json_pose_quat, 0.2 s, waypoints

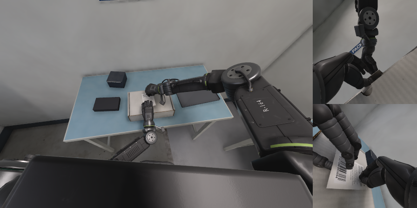R 553 76 97, 26 14 -96, 26 94 21, 0, tips 10 37 103, 19 40 105, 3 42 106, -11 42 103, -23 58 92. L 475 65 109, 90 13 -42, -42 -5 -91, 19, tips 13 -21 104, 18 -53 106, 3 -52 105, -11 -53 102, -23 -55 92. Base. Head 4 58. Camera 121 4 680, 53 3 -85, 6 -100 0
{"right": {"position": [0.553, 0.076, 0.097], "rotation": [0.119, 0.144, 0.979, 0.088], "gripper": 0.000, "thumb": [0.010, 0.037, 0.103], "index": [0.019, 0.040, 0.105], "middle": [0.003, 0.042, 0.106], "ring": [-0.011, 0.042, 0.103], "little": [-0.023, 0.058, 0.092]}, "left": {"position": [0.475, 0.065, 0.109], "rotation": [0.407, -0.636, 0.554, -0.351], "gripper": 0.019, "thumb": [0.013, -0.021, 0.104], "index": [0.018, -0.053, 0.106], "middle": [0.003, -0.052, 0.105], "ring": [-0.011, -0.053, 0.102], "little": [-0.023, -0.055, 0.092]}, "base": [0.000, 0.000, 0.000], "head": [0.064, 1.009]}

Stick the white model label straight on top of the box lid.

{"right": {"position": [0.538, 0.073, 0.117], "rotation": [0.121, 0.146, 0.978, 0.087], "thumb": [0.012, 0.038, 0.102], "index": [0.019, 0.040, 0.106], "middle": [0.003, 0.041, 0.104], "ring": [-0.011, 0.043, 0.103]}, "left": {"rotation": [0.409, -0.639, 0.551, -0.349], "gripper": 0.018, "thumb": [0.013, -0.024, 0.104], "index": [0.017, -0.054, 0.105], "middle": [0.002, -0.052, 0.105], "little": [-0.024, -0.054, 0.092]}}
